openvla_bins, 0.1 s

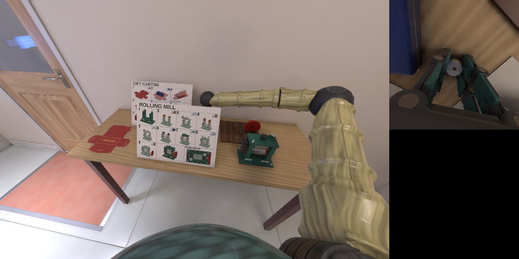R 69 12 852, -1 76 65, 22 63 -74, 23. Camera 1360, 0 -76 -65

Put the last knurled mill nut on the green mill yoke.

128 121 121 128 128 128 30
